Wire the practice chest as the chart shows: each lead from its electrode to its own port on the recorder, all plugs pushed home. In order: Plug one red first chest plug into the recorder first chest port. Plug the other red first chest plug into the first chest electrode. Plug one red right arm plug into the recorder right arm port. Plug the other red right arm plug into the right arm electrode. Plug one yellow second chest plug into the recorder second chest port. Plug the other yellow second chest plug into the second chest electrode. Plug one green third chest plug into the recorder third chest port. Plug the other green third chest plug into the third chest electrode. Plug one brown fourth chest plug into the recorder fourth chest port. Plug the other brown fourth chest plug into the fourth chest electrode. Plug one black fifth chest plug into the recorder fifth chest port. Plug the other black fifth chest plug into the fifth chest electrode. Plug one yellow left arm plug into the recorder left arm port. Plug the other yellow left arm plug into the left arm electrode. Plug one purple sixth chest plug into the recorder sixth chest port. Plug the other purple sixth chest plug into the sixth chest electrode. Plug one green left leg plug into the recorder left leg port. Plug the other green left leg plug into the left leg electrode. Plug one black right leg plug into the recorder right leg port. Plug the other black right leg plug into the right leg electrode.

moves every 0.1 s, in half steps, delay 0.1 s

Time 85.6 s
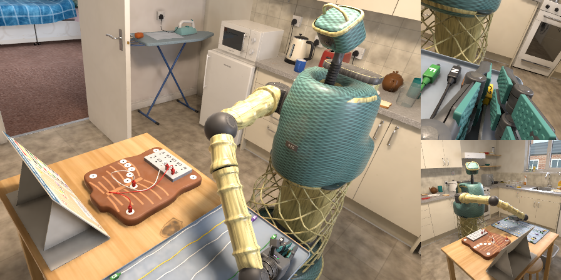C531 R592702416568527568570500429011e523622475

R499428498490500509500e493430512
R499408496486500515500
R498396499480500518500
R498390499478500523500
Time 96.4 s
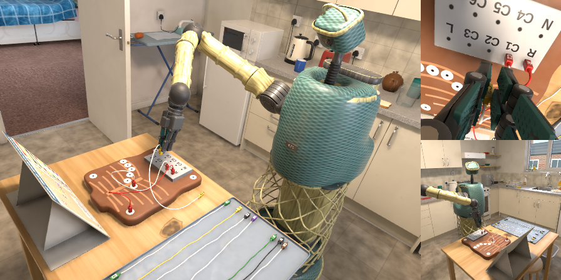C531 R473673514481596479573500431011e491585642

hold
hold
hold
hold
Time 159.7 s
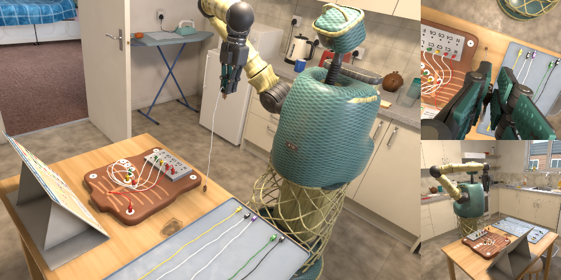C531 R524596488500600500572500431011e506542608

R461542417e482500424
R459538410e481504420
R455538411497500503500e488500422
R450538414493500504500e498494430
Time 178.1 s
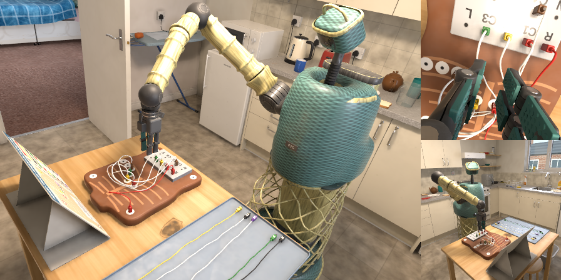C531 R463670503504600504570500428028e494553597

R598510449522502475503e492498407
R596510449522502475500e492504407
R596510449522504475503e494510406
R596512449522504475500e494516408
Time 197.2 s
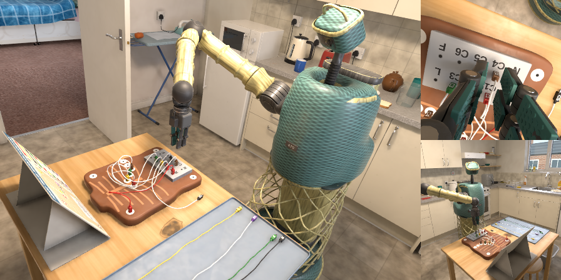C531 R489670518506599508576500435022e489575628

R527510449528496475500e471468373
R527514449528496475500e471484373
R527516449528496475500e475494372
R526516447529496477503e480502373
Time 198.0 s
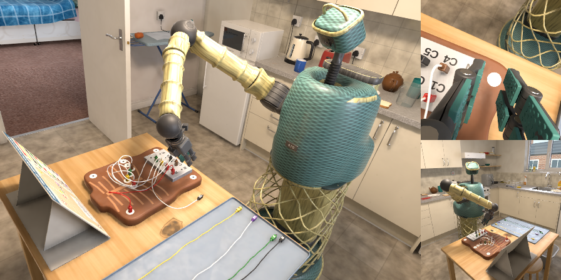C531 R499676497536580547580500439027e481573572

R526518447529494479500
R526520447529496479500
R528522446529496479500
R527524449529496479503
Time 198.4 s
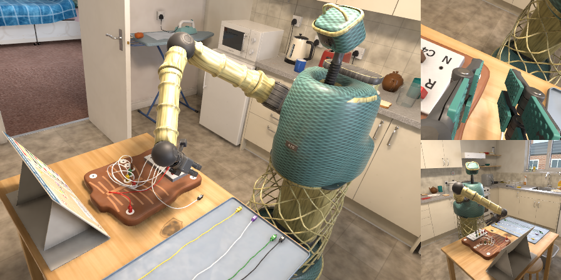C531 R505680485545561565582500443031e481582547

R526526453529496479500
R521534465529496479500e522550402
R517544480526498482500e527542407
R512544492521500488500e524532431
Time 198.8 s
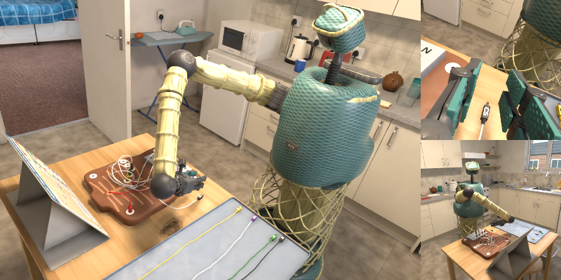C531 R510687476551538577584500445034e486593525

R506534500514500492500
R503522503
R501510502502500499500
hold
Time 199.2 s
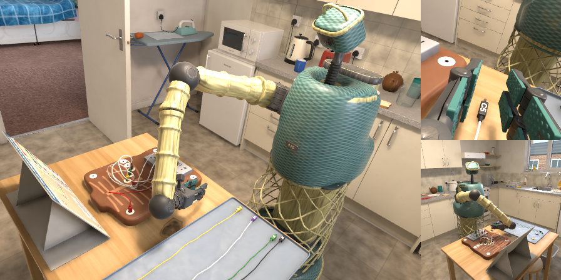C531 R511693476553528580583500445034e487598520

hold
hold
R502510499500502500495
R504520499500506500487
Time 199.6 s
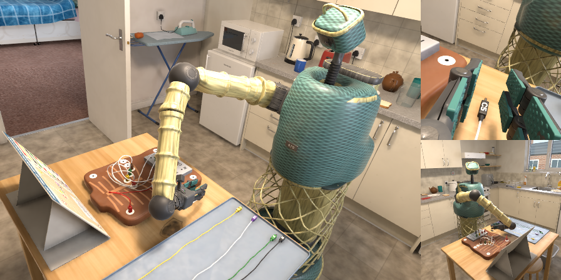C531 R511694476553528580583500445034e487598520

R504530501499508498500
R504534501500510500500
R502532501
R502526501
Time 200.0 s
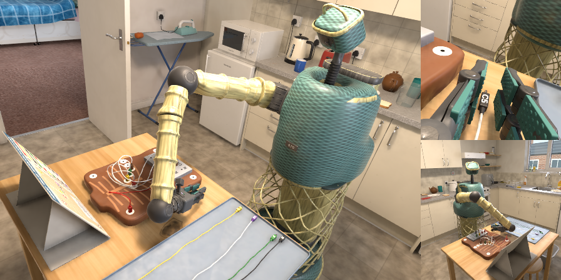C531 R512701476558527577580500440021e486603519

R502520501e494520502
R501514502e495514504
hold
R501504502498500501479
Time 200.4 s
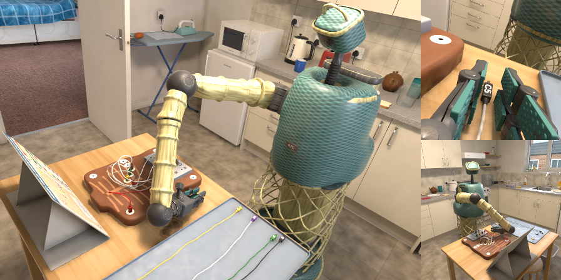C531 R512704476558527577580500440021e486606519

hold
hold
R502504499
hold
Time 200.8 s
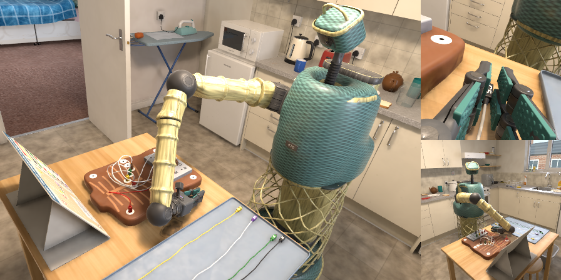C531 R512704476558528577580500440011e485605520

hold
R502494499
R502480499497502503500
R497454503492502507500
R492432507484502511500
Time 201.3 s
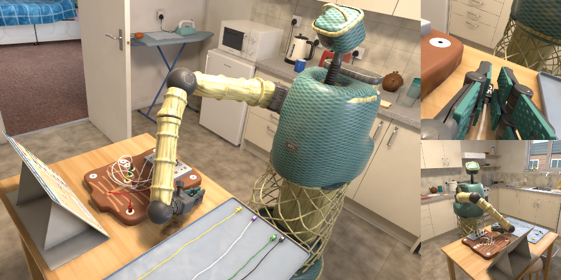C531 R512697477557533575579500439011e486600522

R486414510480502516500e499408563
R479404514476502519500e501400577
R476398517475502520500e508398585
R472398519475502520500e513402588
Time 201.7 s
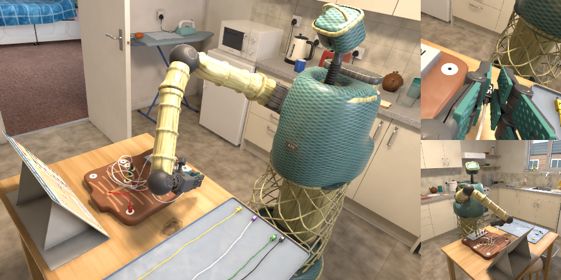C531 R507677480552554566578500438011e486579538

R468404520473502520500e516410591
R461414524473502522500e515422596
R448438530473502522500e509444597
R431458535473502522500e506460598
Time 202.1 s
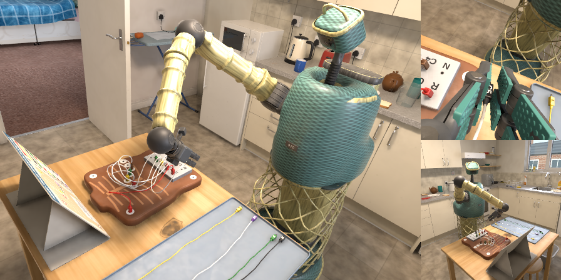C531 R499661485544572554578500437011e489562559

R420478540473502522500e501474598
R412490542472502525500e500484600
R408496543472502527500e500492602
R408496543472502527500e502498601
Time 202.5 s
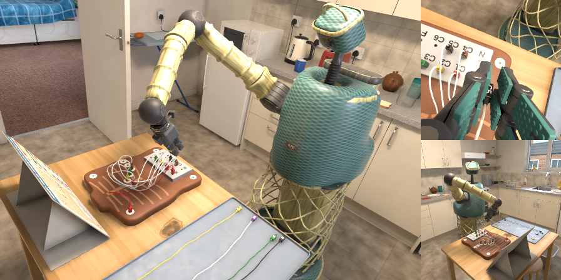C531 R478658495529590534576500435011e489559580

R408498543472502525500e502502601
R411498545470502525500e505508603
R411500545472504527500e506514600
R410502543472504527500e506522598
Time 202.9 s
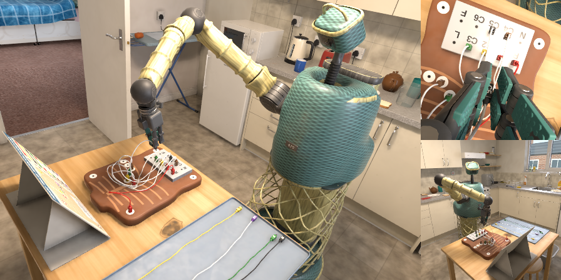C531 R461658504514598515575500434011e489561602

R416510541472502527500e506526592
R424524539474502526500e504534586
R439542532476502524500
R450558527476502524500
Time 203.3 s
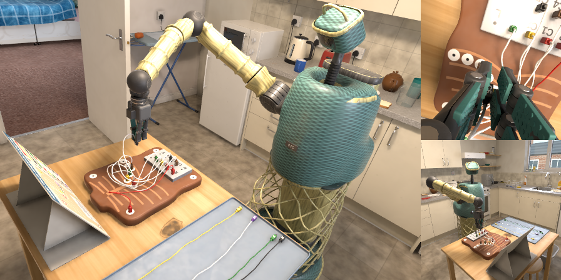C531 R444663512496600495574500433011e490568620

R461566524478502523500
R468566520479502521500e497546553
R477552515484502515500
R486536508490502509500
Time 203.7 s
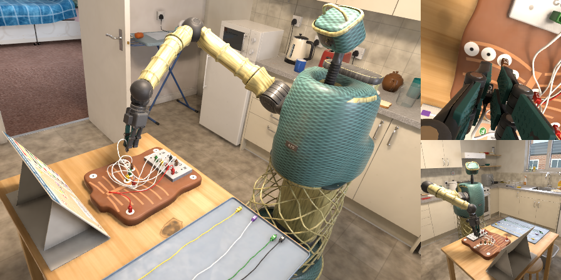C531 R436677517481596480573500431011e490577631

R495516504495502506500
R500504500
hold
hold
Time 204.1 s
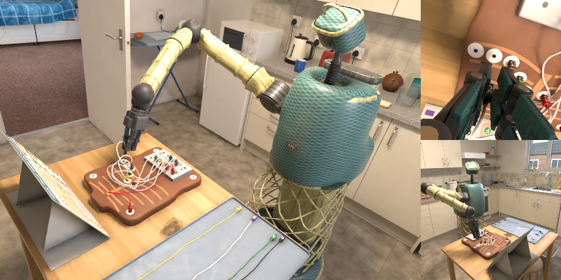C531 R435678517480596479572500431011e490578632

R502512501
R506526505
R510540507
R511548509e492518500
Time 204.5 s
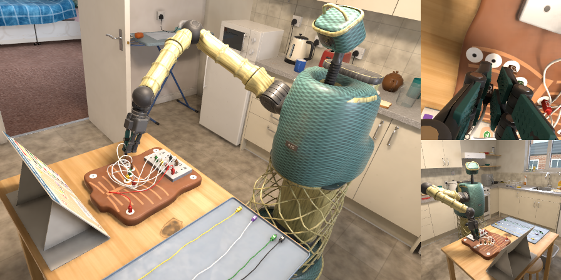C531 R437685518480596479572500431011e489579632

R508546506e491520498
R505536503e493514496
R502528501e494508493
R502524499e493506492
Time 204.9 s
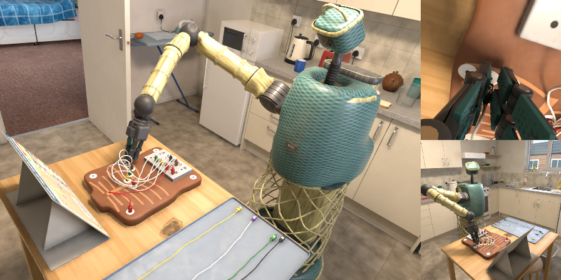C531 R437692519480596479572500431011e487582631

R502524499e493508492
R500526500e493506492
R500530500e491510490
R500530500
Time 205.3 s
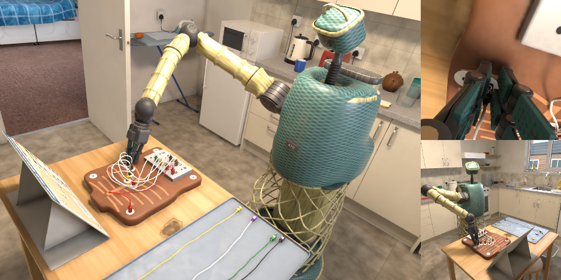C531 R438695519478595478572500431011e486583631

R501524502
R499516502
R499508502
R500502500
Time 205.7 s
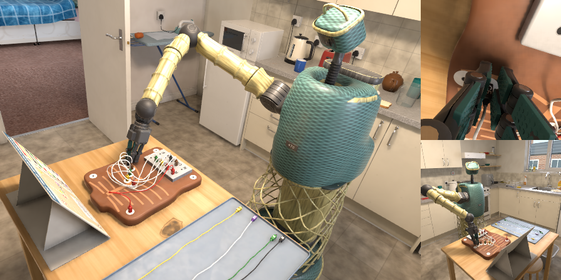C531 R438695519479595478573500431011e487583631

R500502500503500497500
hold
hold
R500502500502500499510
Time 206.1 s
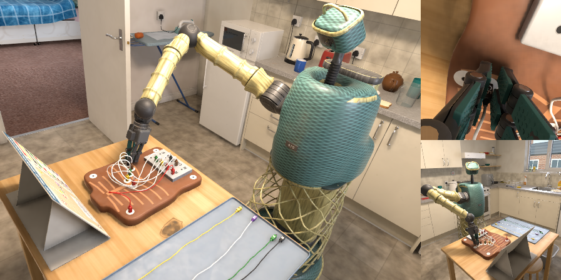C531 R437695518480595478573500431012e486583630

R501502502502500499508
hold
hold
R502496499
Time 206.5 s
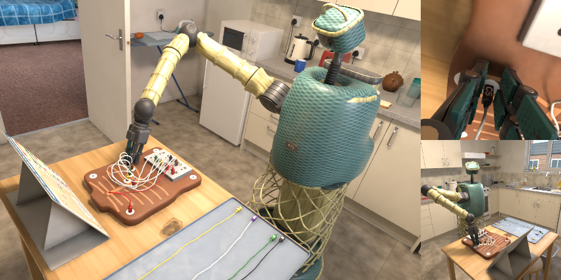C531 R437695519480596479573500431019e486583630

R502488499
R504474501
R508448500505500494500e511486509
R513424496510500491500e513476502
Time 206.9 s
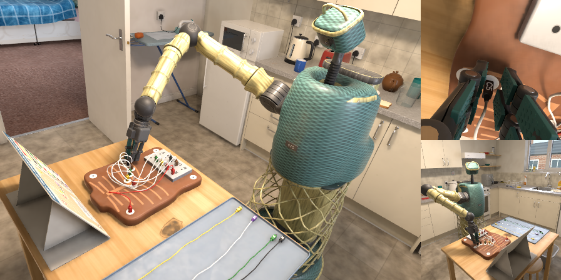C531 R438689519481596480573500431019e488581631

R524412489514500485500e511460482
R534412482520500482500e507448460
R554434470523500479500e501446437
R572462460524500476503e496452422
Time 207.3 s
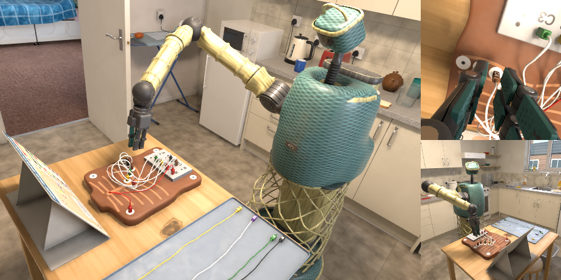C531 R448671515495600495572500431020e490571624

R587486454526500476500e492460409
R596502451526500476500e490468401
R601508448526498476500e489476397
R601510448526500474500e488482395
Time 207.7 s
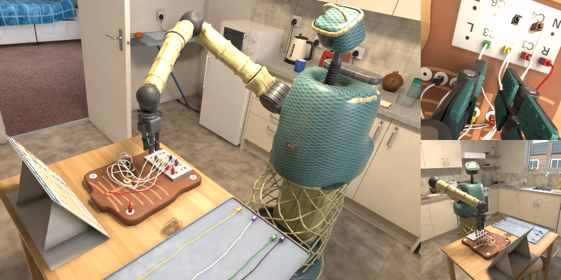C531 R468672504512598514573501431022e488564604

R601510446524500474500e490488393
R601512446524500476504e492496392
R601512446524500476500e493504392
R599512446524500474503e494512393
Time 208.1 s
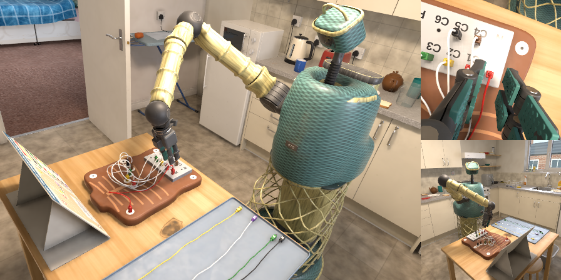C531 R486674495527592529573501431026e487562582

R599512446526500474500e495518391
R601514446526500474500e497524390
R601514446524500474500e500528394
R601514446524500476503e503534395
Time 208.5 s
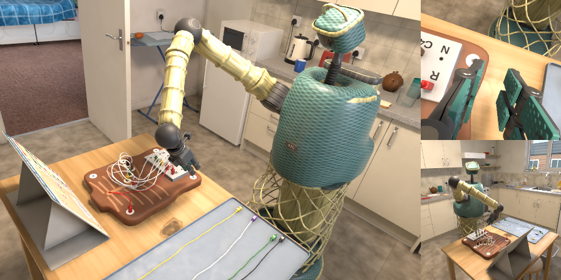C531 R510677482544577547573500432030e487566559

R599514446524500476500e505542394
R597516447526502476500e507546396
R597516447526502474500e510552397
R599518446524500474503e513558400
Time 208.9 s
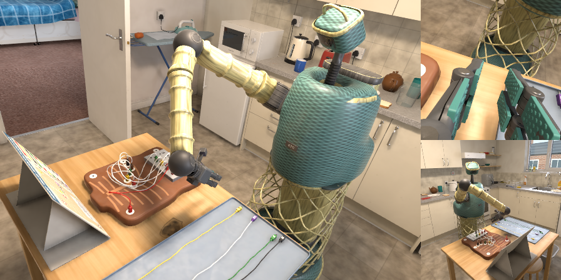C531 R531680471556557560573500432033e489575536

R596522449524500476500e514562406
R587526456524500476500e514568413
R568536468522502477500e508574429
R547546482521502479500e501578448
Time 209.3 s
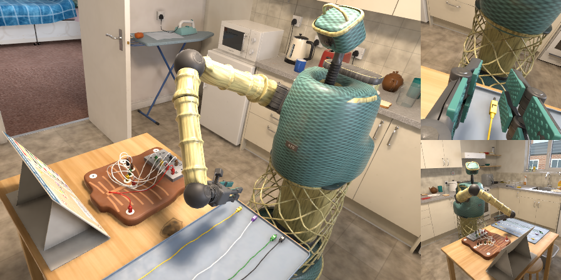C531 R548687462563536568573500432033e492590517

R524542495516502485500
R511532501509500489500
R503516503
hold
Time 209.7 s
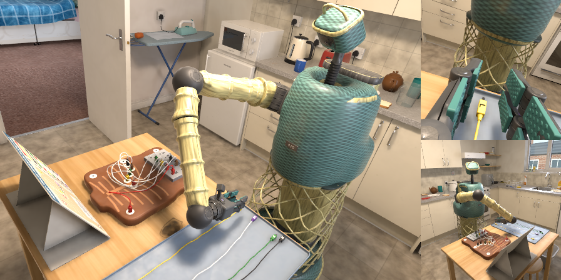C531 R550692462565528570573500432033e491600512

hold
hold
R502510499502502499495
R504522501502504499488
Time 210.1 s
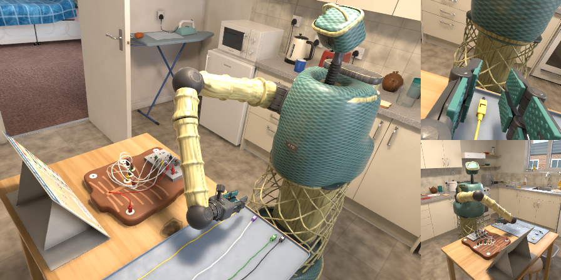C531 R550693462566527570573500432033e491600512

R504532501500504500500
R505536503500504500500
R505532503
R504526501
